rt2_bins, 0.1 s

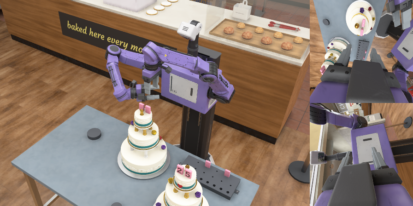R 295 -77 1079, -66 75 0, 0 0 -100, 60. L 478 18 1253, 0 0 -100, -100 -5 0, 60. Base. Camera 1544 808 2202, -64 -46 -62, -59 81 1

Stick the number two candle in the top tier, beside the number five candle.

1 128 128 128 128 128 128 92 128 128 128 128 128 128 92 128 128 128
